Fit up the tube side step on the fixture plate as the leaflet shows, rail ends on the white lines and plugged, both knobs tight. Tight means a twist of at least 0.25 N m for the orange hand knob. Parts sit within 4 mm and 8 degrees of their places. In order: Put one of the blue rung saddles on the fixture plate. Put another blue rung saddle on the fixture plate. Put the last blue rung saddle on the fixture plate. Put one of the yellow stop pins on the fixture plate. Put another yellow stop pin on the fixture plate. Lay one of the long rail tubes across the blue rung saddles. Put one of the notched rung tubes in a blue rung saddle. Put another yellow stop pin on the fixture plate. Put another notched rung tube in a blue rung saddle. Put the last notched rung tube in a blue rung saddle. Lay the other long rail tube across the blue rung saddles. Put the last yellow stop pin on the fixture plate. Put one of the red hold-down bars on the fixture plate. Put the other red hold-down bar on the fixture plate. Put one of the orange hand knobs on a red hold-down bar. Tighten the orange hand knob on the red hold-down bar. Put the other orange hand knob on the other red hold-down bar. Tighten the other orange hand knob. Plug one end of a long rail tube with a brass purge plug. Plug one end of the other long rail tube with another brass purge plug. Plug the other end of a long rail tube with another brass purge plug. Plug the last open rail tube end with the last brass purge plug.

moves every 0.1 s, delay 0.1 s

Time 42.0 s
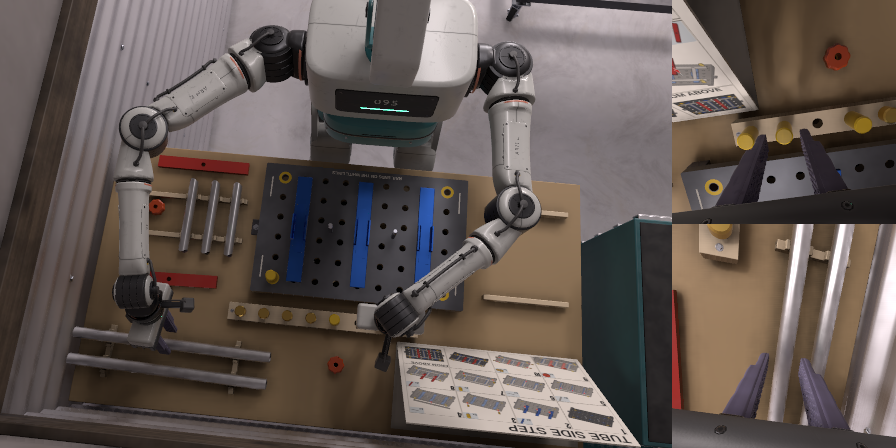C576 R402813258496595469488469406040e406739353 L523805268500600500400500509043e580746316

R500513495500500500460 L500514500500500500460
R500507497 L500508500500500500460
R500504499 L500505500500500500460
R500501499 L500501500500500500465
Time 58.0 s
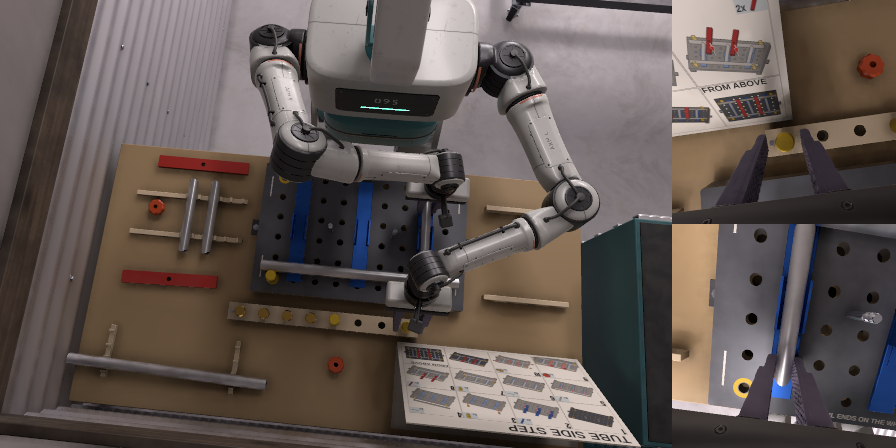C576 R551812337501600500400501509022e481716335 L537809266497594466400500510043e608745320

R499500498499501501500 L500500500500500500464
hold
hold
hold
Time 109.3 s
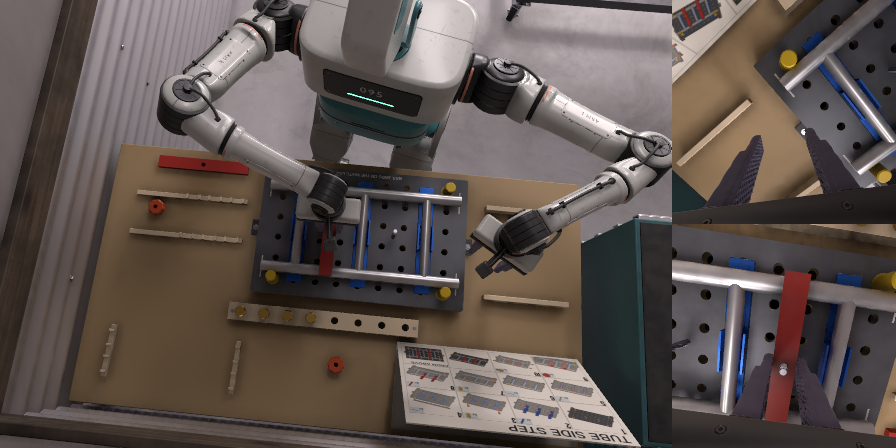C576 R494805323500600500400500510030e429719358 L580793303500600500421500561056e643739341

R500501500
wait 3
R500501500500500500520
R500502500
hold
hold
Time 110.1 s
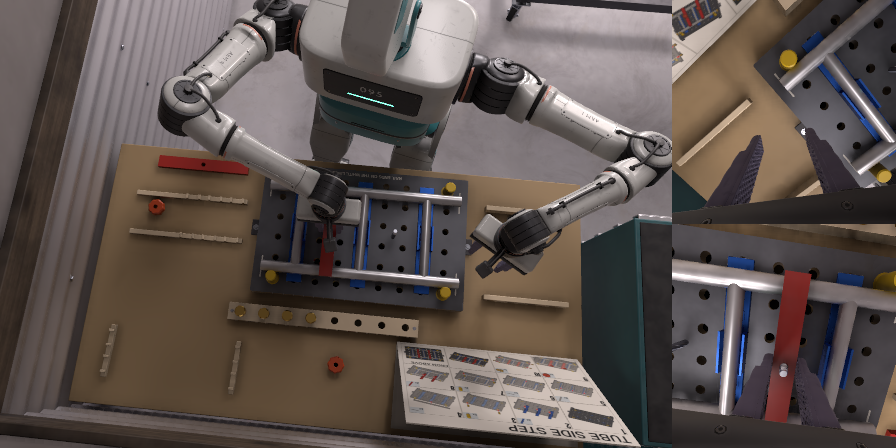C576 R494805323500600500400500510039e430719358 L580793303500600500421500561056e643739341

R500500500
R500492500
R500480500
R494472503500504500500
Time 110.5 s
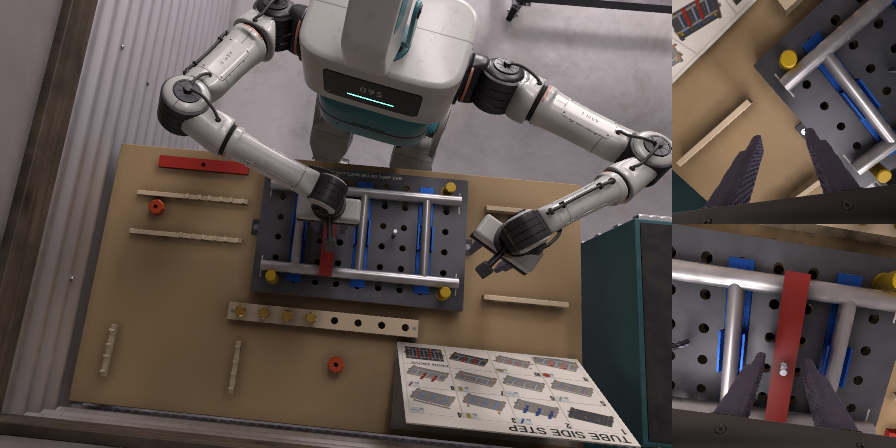C576 R494802323500600500400500510049e429718359 L580793303500600500421500561056e643739341

R484470509500510500500
R469478517500518500500
R455491525500526500500e465489536
R447503530501530500500e460495542
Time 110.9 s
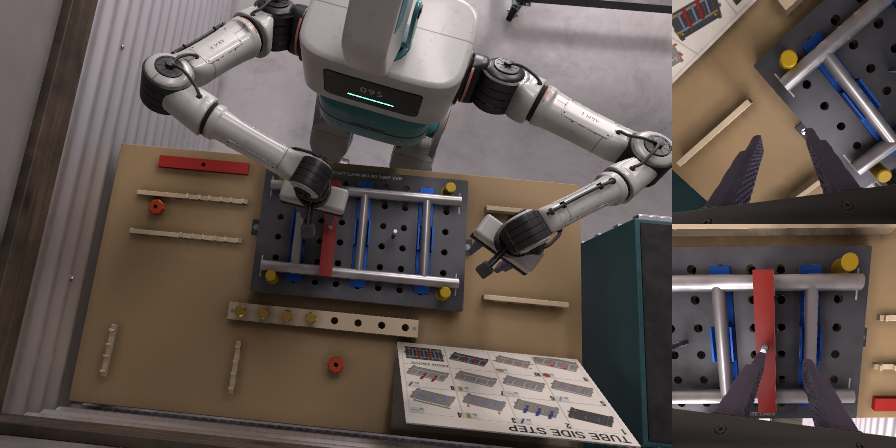C576 R481793330500600499406500535049e418712371 L580793303500600500421500561056e643739341

R446509531501532500503
R445512531501532501500
R445514531501532501500
R444514530501532501500
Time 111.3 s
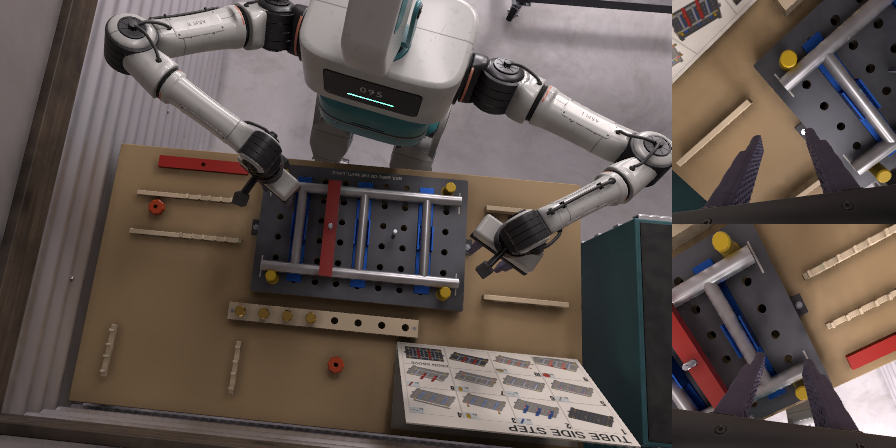C576 R458797343501600499433501574052e401716392 L580793303500600500421500561056e643739341

R444514530501532501500e471522557
R445514531501532501500e475531558
R445513531501532501500e478543561
R445513530501531501500e486549558
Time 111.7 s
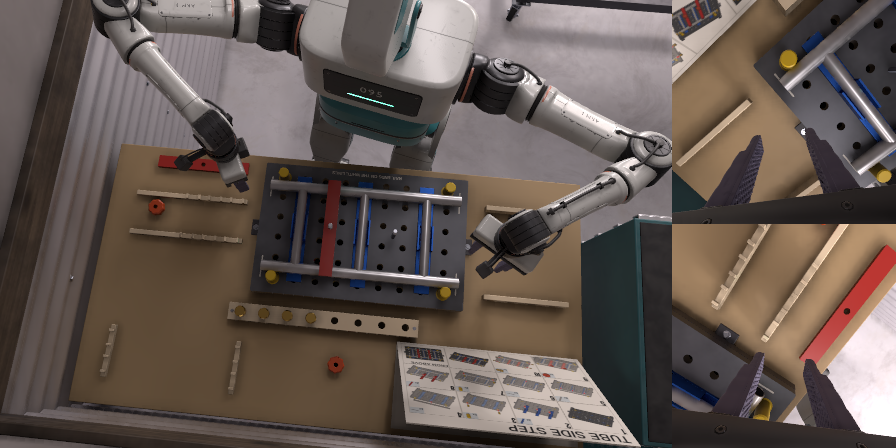C576 R434803357501600499475501597052e389730418 L580793303500600500421500561056e643739341

R446513529501530501500
R454512525501523502500
R466509519501513502500
R479505511501505501500
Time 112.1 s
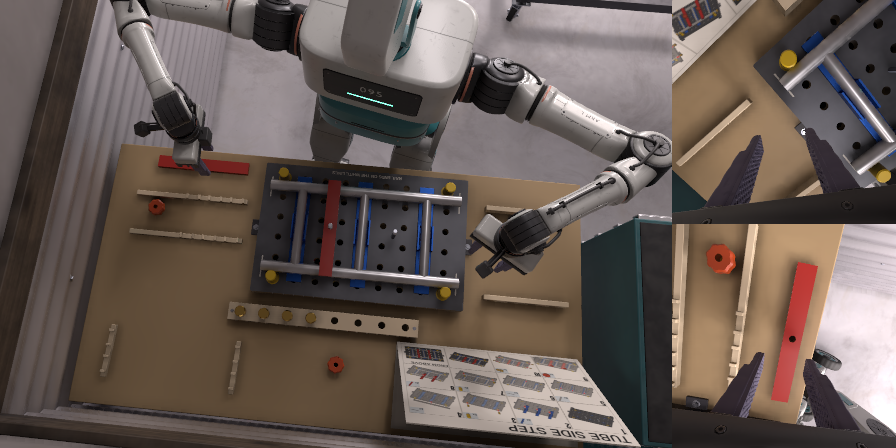C576 R415808367501600499508500600052e389747438 L580793303500600500421500561056e643739341

R490502504
R497500501
hold
R500500500500500501500
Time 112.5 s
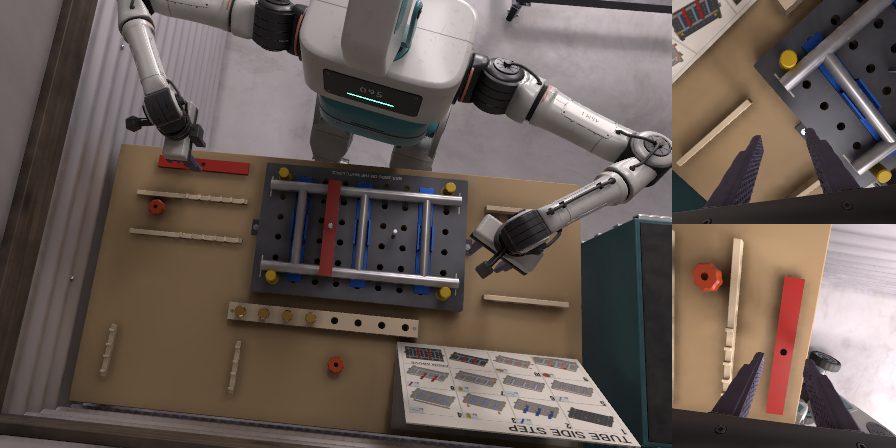C576 R413808368500600500509500600052e389748439 L580793303500600500421500561056e643739341

R500506500
R499515500
R499522500
R499525500
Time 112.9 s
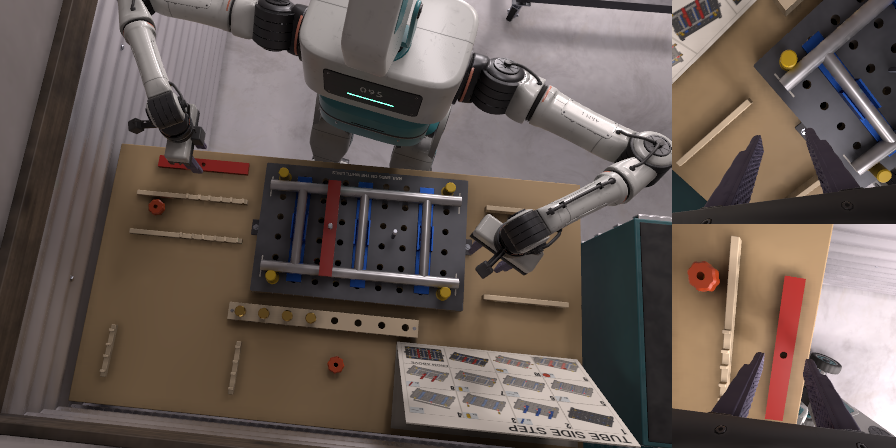C576 R412814368500600500509500600052e389749440 L580793303500600500421500561056e643739341

R500522500
R500517500500500500460
R500510499500500500460
R500505500500500500460
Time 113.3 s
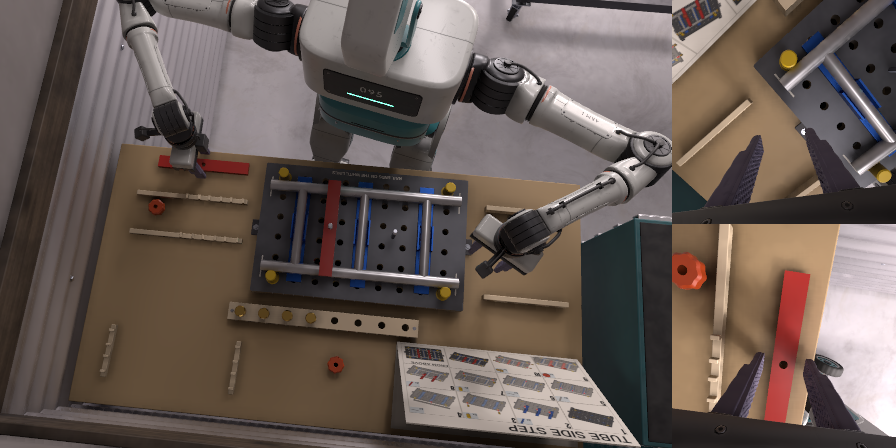C576 R412821368500600500509500600045e389749439 L580793303500600500421500561056e643739341

R500502500499500500460
R500501500500500500471
hold
hold
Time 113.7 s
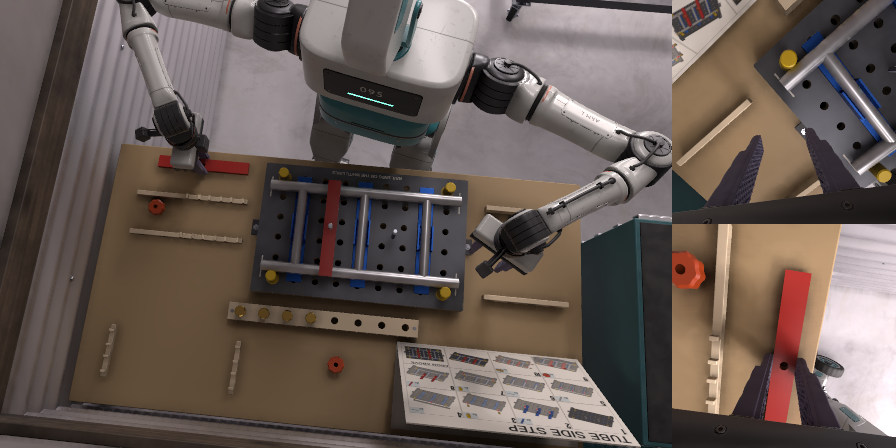C576 R412822368500600500509500600029e389749439 L580793303500600500421500561056e643739341

hold
hold
R501488500
R503473499500497500500
R513457494499491500500
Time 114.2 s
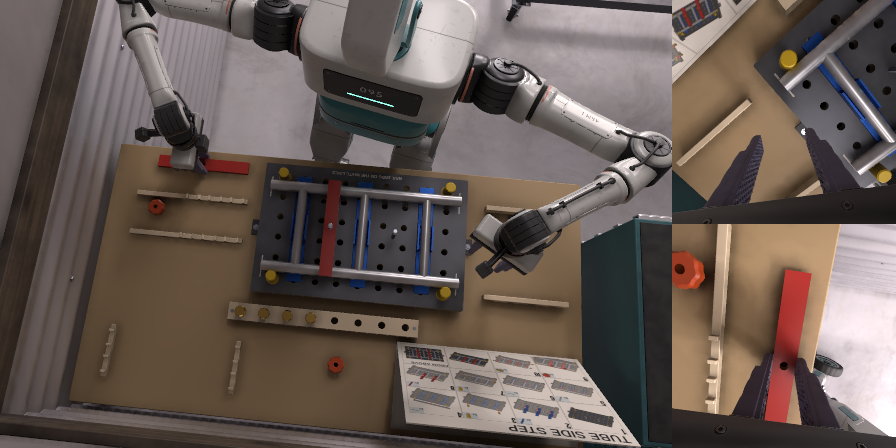C576 R413818368500600500509500600029e389749439 L580793303500600500421500561056e643739341

R526450489500484500500
R541458483500480500500
R553472478500477500500
R559485476500476500500
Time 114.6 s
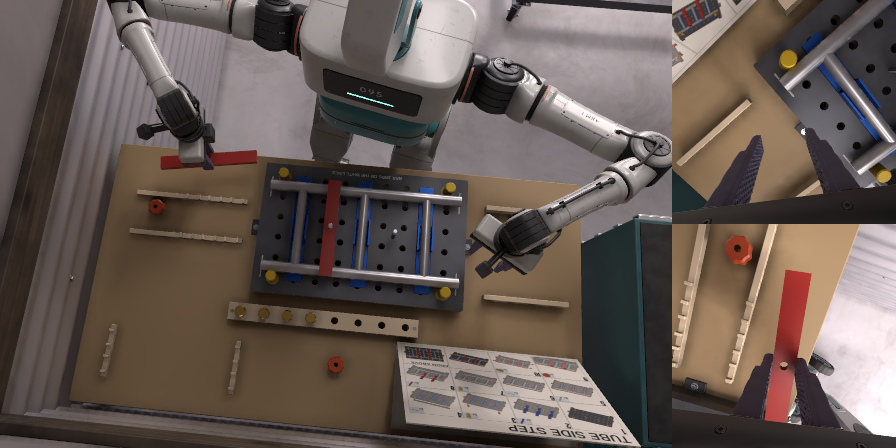C576 R423802364500600500488500599029e388741430 L580793303500600500421500561056e643739341

R562492475500477499500e514462436
R563495474500477499500e521464435
R563495473500477499500e529470434
R563496473500476499500e534477437
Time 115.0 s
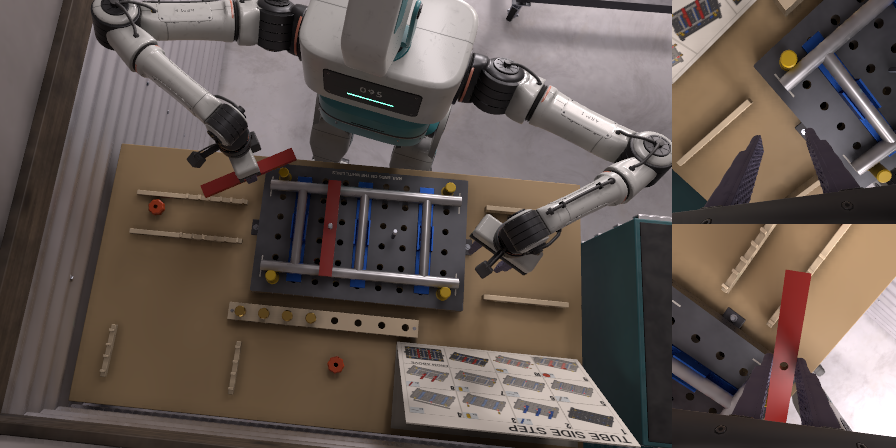C576 R453797352499600500450499587029e397721395 L580793303500600500421500561056e643739341

R563496473499476499500e540483441
R563495474499477499500e544488445
R563495473500477499500e548493449
R563495473500477499500e551497455
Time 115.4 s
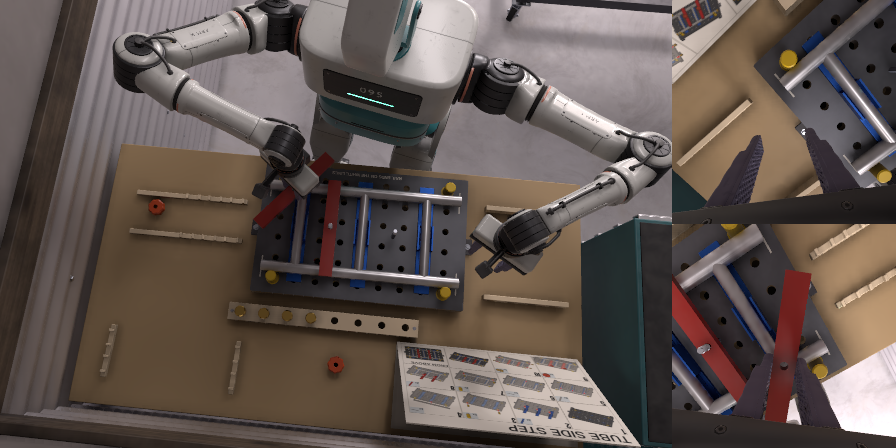C576 R480795341499600501423499564029e417715370 L580793303500600500421500561056e643739341

R563495473499477498500e553501461
R563495473499476498500e554503466
R562495473499477499500
R561497473499479499500
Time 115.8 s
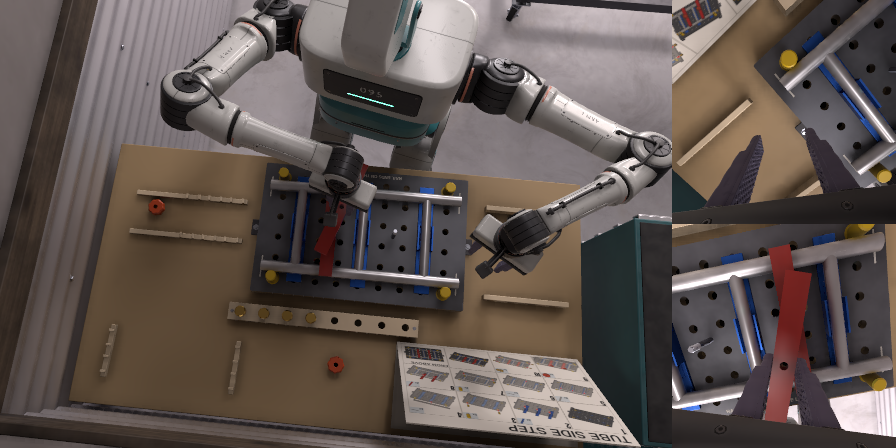C576 R507793330499600501406499533029e441716354 L580793303500600500421500561056e643739341

R558500474499481499500
R545504479499487499500
R528508486499494499500
R513506491
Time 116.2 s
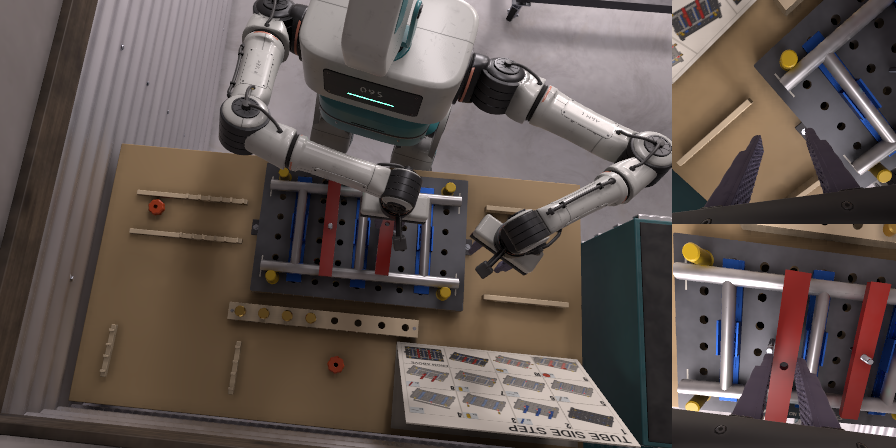C576 R529793321499600501401499510029e461721348 L580793303500600500421500561056e643739341

hold
R500500498499500500500
hold
R499500500
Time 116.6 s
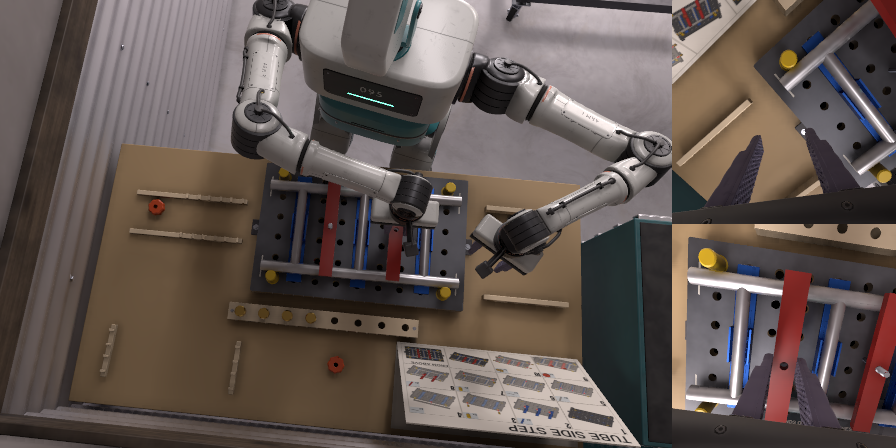C576 R531795320500600500400500509029e462721348 L580793303500600500421500561056e643739341

R499504500
R500507500
R501508501
R500507500
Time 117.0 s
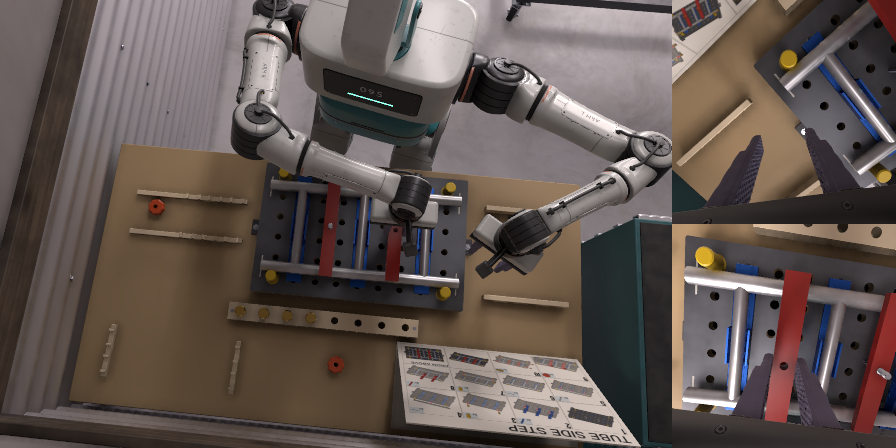C576 R531797320500600500400500509029e462722348 L580793303500600500421500561056e643739341

R500504500
hold
hold
hold
hold
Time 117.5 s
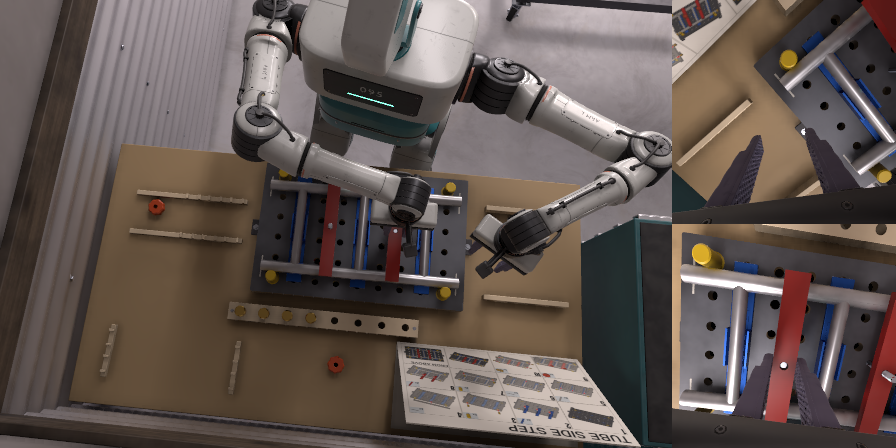C576 R531799320500600500400500509029e462723348 L580793303500600500421500561056e643739341

R500506500
R500513501
R500517501
R500515500
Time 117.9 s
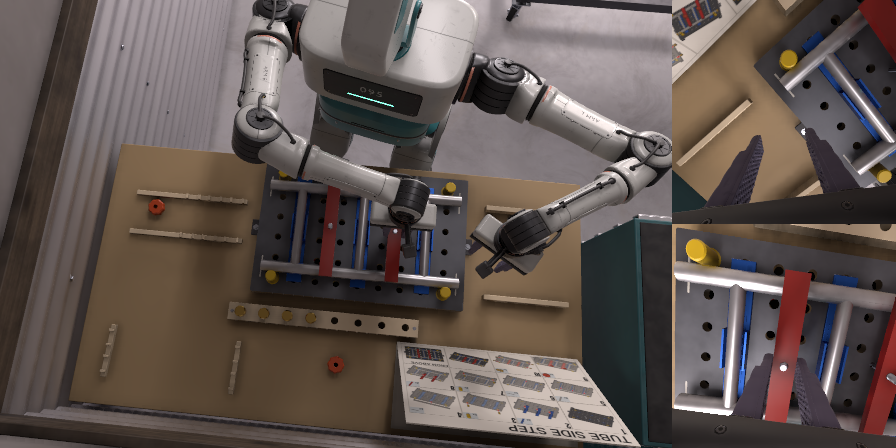C576 R531803320500600500400500509029e462725347 L580793303500600500421500561056e643739341

R499508500
R500502500
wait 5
R500502500500500500521
hold
hold
hold
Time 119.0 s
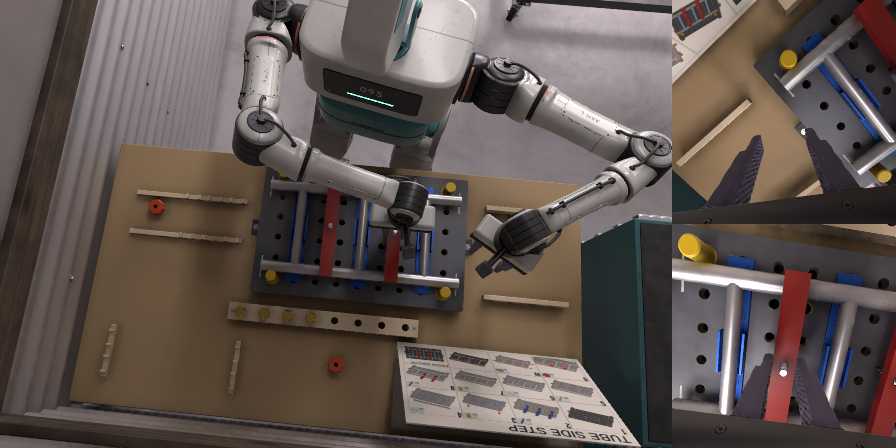C576 R531805320500600500400500509029e462726347 L580793303500600500421500561056e643739341

hold
hold
R500499500 L499500499
R500489500 L490502494
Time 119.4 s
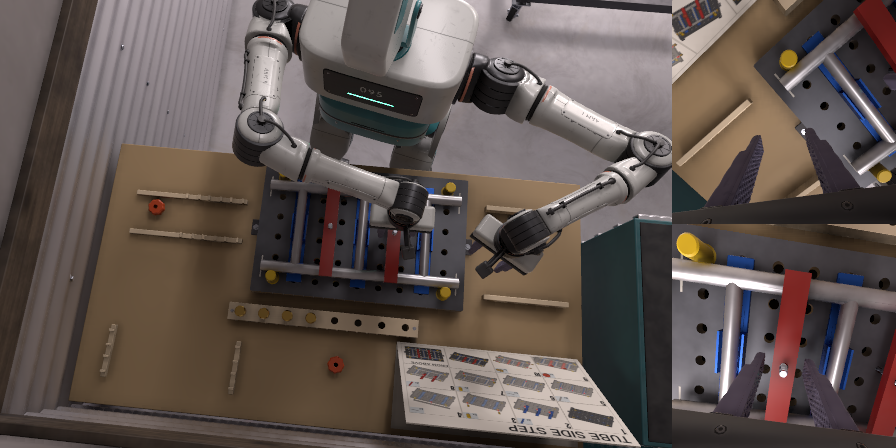C576 R531806320500600500400500509050e462726347 L580793303500600500421500561056e643739341

R498477500 L479504486499499501500
R486472501 L467505478498499502500
R472474504 L458506472497498502500
R458481506 L453507469496498502500
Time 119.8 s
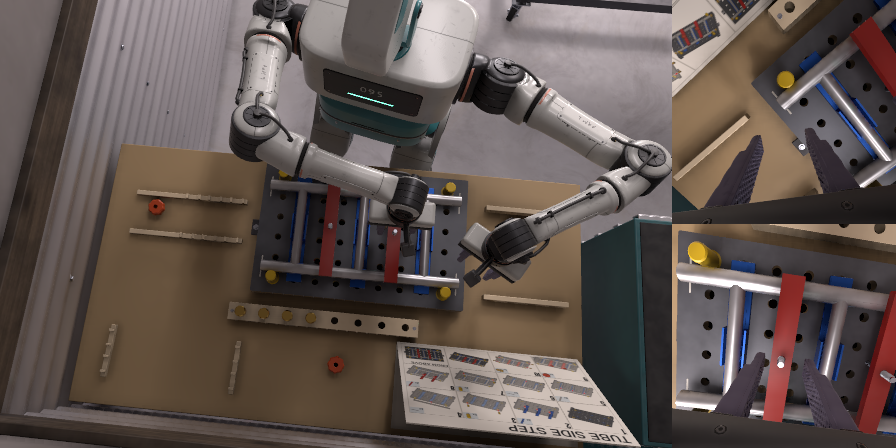C576 R527796320500600500400500509050e455721349 L569795296498600498420500560056e634736330

R450489507500500500503 L453508468495497503500e465492472
R446494507 L453508469495497504500e464493475
R445497508501500500504 L454507468495498503500
R444498508 L454507468495498503500
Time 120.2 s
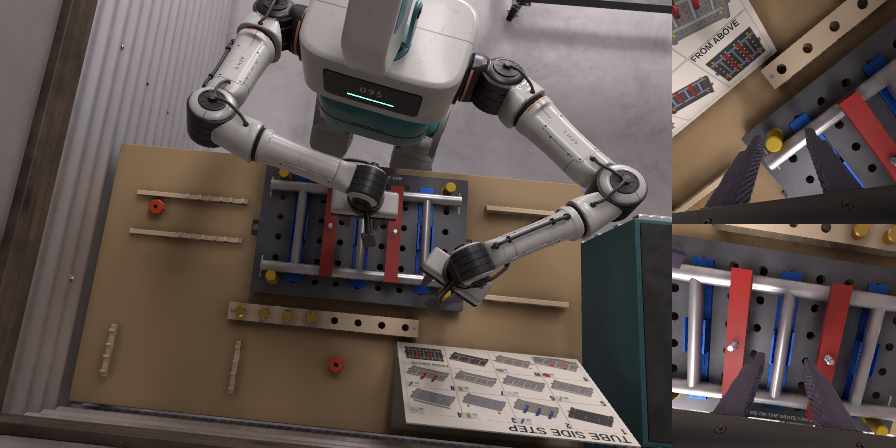C576 R505792323500600499400500509054e434719356 L549799282495600493418500557056e617733319

R444499508 L453507468495497503500
R445498508 L453507468495497503500
R445499508 L454507468495498503500e458501486
R445500507 L454507468495498504500e458502489
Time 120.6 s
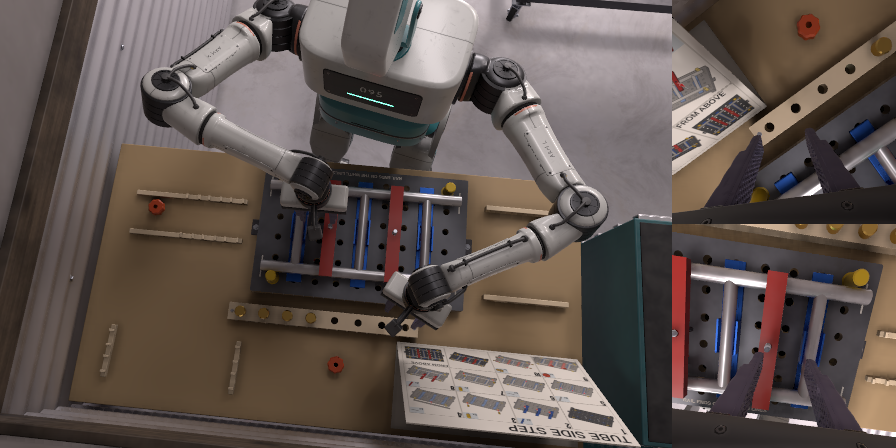C576 R484791326501600500400501509054e419721365 L531801270492599487416500554056e603734312

R447502507 L454507468495497503500e454505491
R458506506 L454507468495497503500e451508493
R471509505 L455506469495498503500e450509496
R485507502 L463506474496499502500e456509500
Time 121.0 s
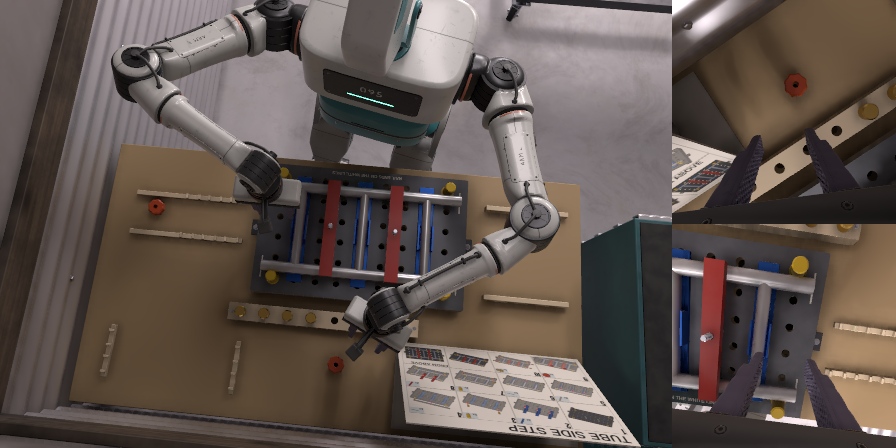C576 R461793330501600500400501509054e403726380 L508805255488597480414500551056e577737308

R495503500 L473504480497499501500
L486502488
hold
L500499498
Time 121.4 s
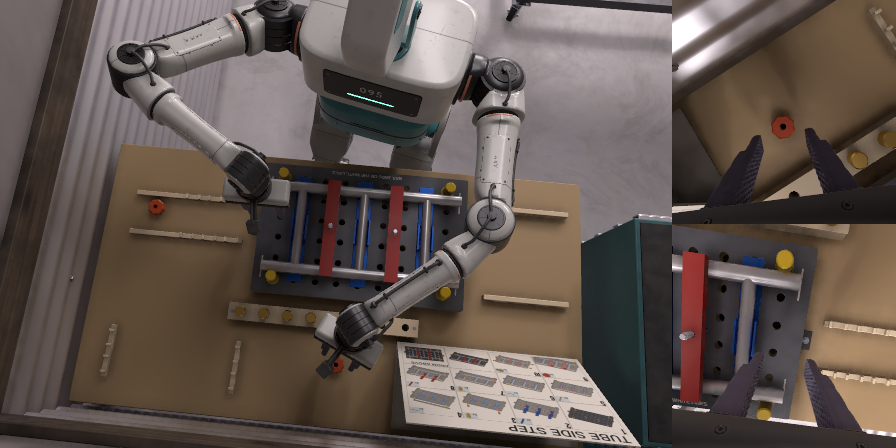C576 R458794330500600500400500509054e402726380 L498807249488597478413500550056e567740308

hold
hold
L499509497
L498519495500501500500
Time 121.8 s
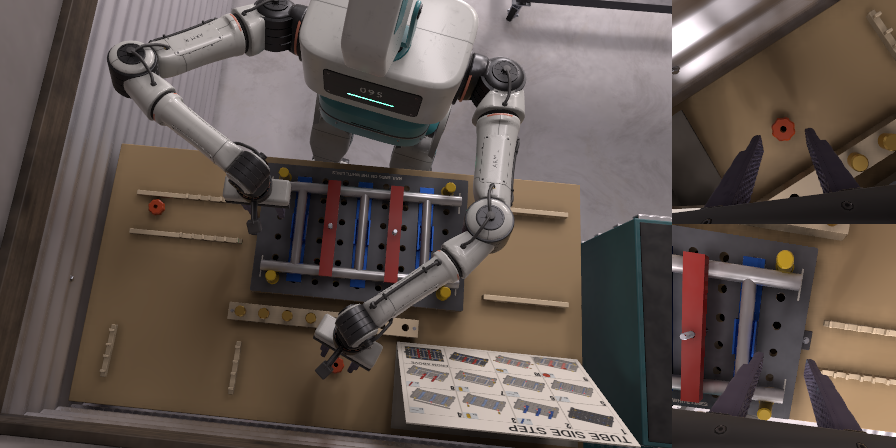C576 R458794330500600500400500509054e402726380 L498807248487597477413500550056e566740308

L497525494
L496523494500501501500
L497519496
L498514497500500500460
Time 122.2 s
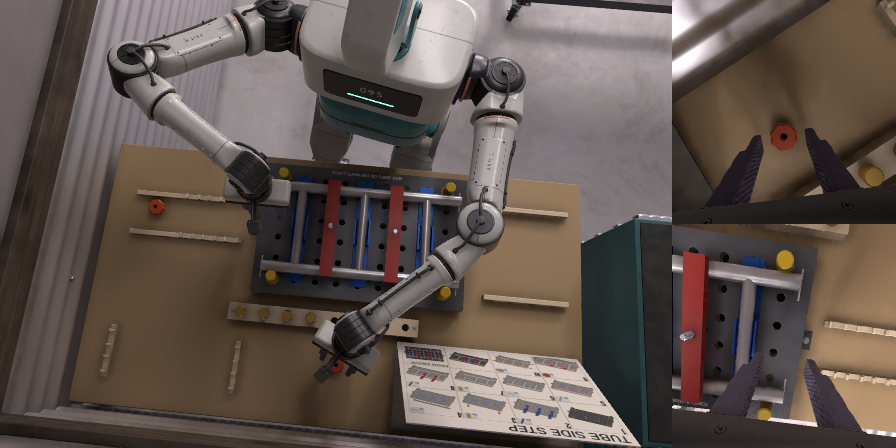C576 R458794330500600500400500509054e402726380 L497817246487597478414500551056e563747309

L499508498499500500460
L499504499499500500460
L500501499500500500500
L500500500
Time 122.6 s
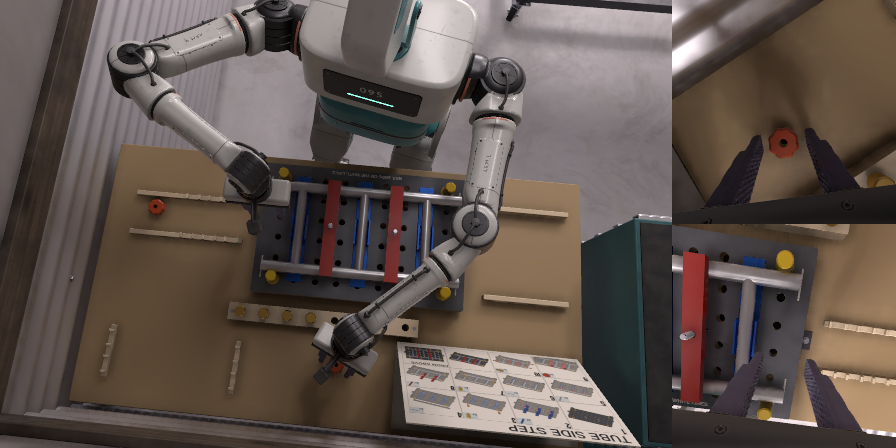C576 R458794330500600500400500509054e402726380 L496820245487596477414500551051e562748309

L500500500500500500460
hold
hold
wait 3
L502491503
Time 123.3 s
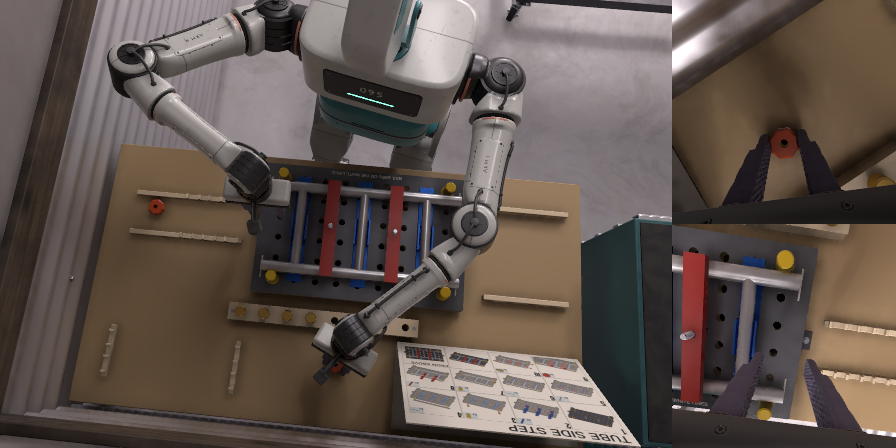C576 R458794330500600500400500509054e402726380 L496820245487597477414500551035e562748309

L504483508500499500500
L510478520500497500500e524479496
L516479534501495500500
L520480542501493500500
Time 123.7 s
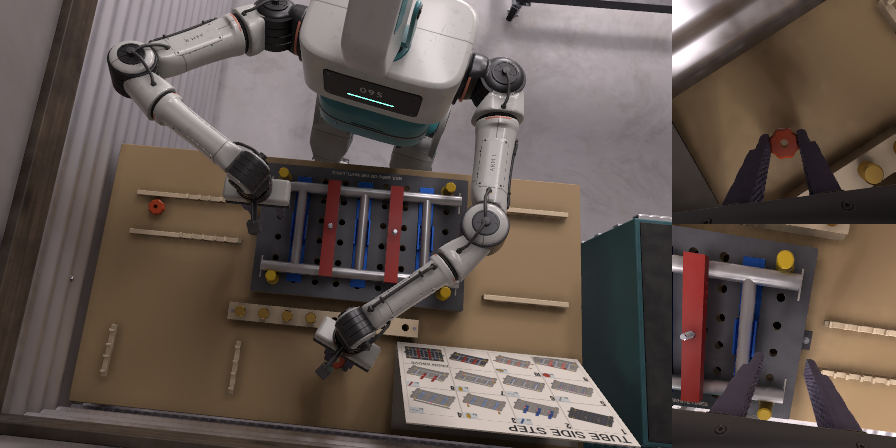C576 R458794330500600500400500509054e402726380 L499813251487596476412500548035e573740308

L521482545501492500500
L521484546501491499500e531481504
L521484547501491499500e528481506
L522484547501492499500e526483507
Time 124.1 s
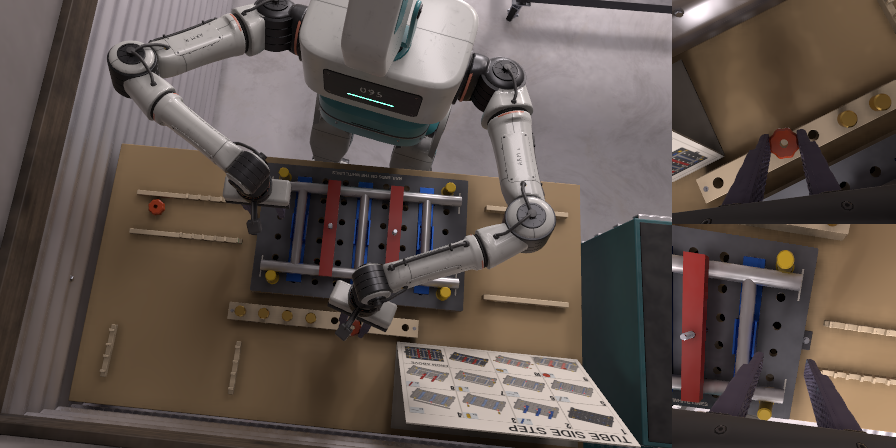C576 R458794330500600500400500509054e402726380 L508805270490596475407500537035e588732309

L522485546501492500500e523486507
L522484546501491500500e521485508
L522484546501491499500e518486508
L522485546501491499500e516486509
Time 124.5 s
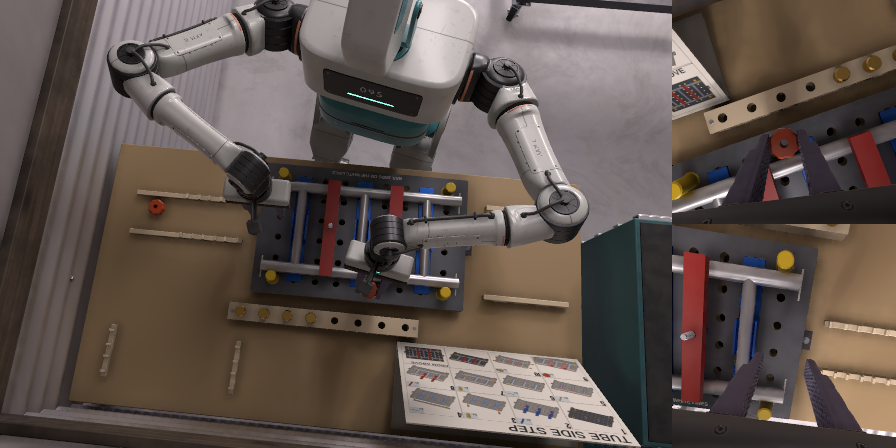C576 R458794330500600500400500509054e402726380 L517798290493596474403500525035e598726313

L522485546501492499500e514486509
L522486547502492499500e512487509
L520489545501492500500e510488508
L516496535501494500500e507492506
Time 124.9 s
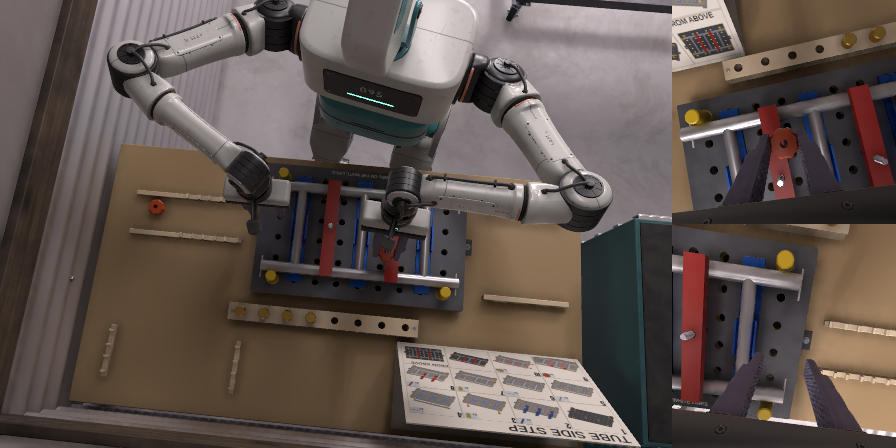C576 R458794330500600500400500509054e402726380 L527792310496596474401500514035e604720317

L511502524
L506503512
hold
hold
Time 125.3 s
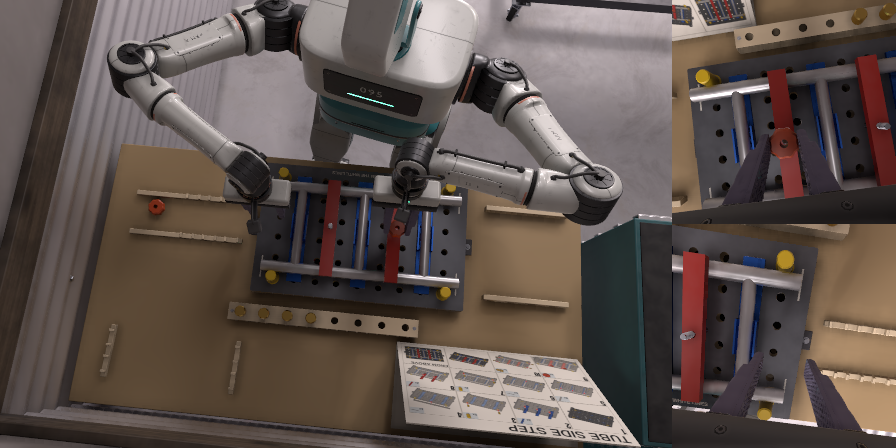C576 R458794330500600500400500509054e402726380 L531792319497596474400500510035e605719318

L499500500
hold
L499505500
L499509500
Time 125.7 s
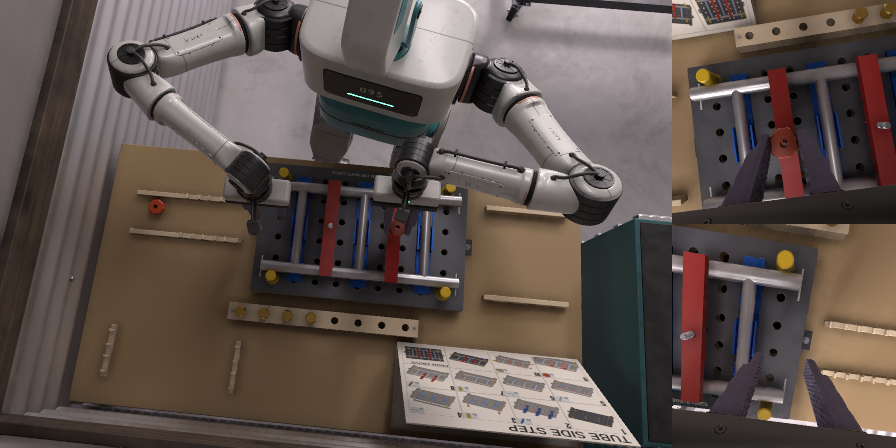C576 R458794330500600500400500509054e402726380 L531792319497597474400500510035e605720317

L499510501
L500508501
L500505500
hold
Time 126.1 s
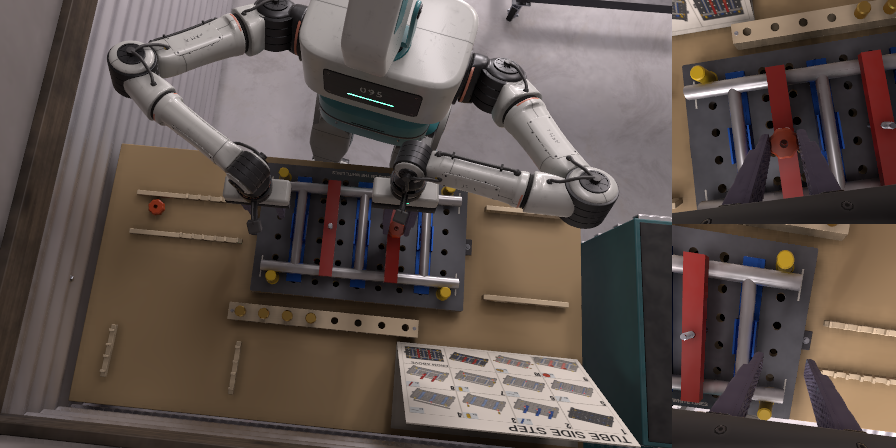C576 R458794330500600500400500509054e402726380 L531796319497597474400500510035e604721316

hold
hold
L500504500
L500509500500500500512
L500507500
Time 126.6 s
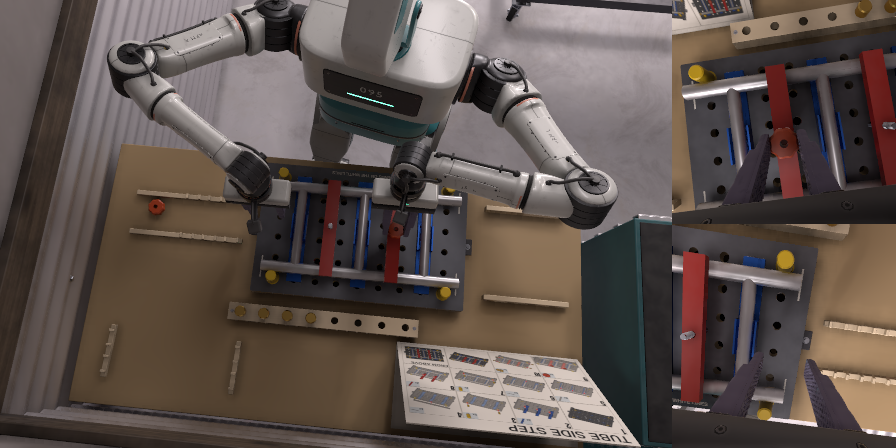C576 R458794330500600500400500509054e402726380 L531797319497597474400500510035e604722316

hold
hold
hold
hold
